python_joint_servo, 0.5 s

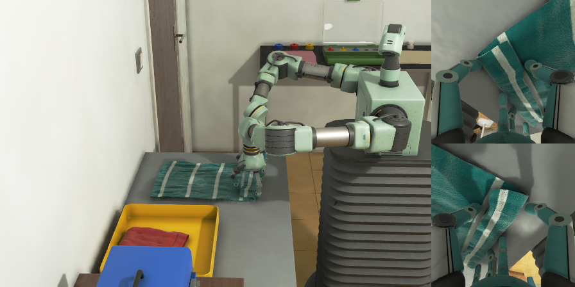R joints 98 21 -114 101 -109 80 58, 477 -78 822, 0 0 -100, -100 6 1, 85, tips 0 -51 147, 44 25 146, -44 25 146. L joints 95 21 -110 98 -113 85 48, 490 71 822, 0 0 -100, 100 -6 0, 85, tips 0 51 147, 44 -25 147, -44 -25 147. Torso joints 300. Base. Camera 445 1838 1891, 9 -89 -45, -100 -8 -2
right.servo_j([1.717, 0.372, -1.991, 1.770, -1.903, 1.402, 1.019])
right.gripper.move(0.085)
right.move_thumb(0.000, -0.051, 0.147)
right.move_index(0.044, 0.025, 0.146)
right.move_middle(-0.044, 0.025, 0.146)
left.servo_j([1.660, 0.362, -1.911, 1.709, -1.969, 1.491, 0.837])
left.gripper.move(0.085)
left.move_thumb(0.000, 0.051, 0.147)
left.move_index(0.044, -0.025, 0.147)
left.move_middle(-0.044, -0.025, 0.147)
torso.move(0.300)
base.move(0.000, 0.000, 0.000)

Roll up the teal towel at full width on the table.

right.servo_j([1.732, 0.375, -1.987, 1.783, -1.904, 1.411, 1.033])
right.gripper.move(0.074)
right.move_thumb(0.000, -0.044, 0.147)
right.move_index(0.038, 0.023, 0.146)
right.move_middle(-0.038, 0.022, 0.146)
left.servo_j([1.675, 0.366, -1.907, 1.719, -1.959, 1.501, 0.826])
left.gripper.move(0.075)
left.move_thumb(0.000, 0.044, 0.147)
left.move_index(0.039, -0.023, 0.147)
left.move_middle(-0.039, -0.023, 0.147)
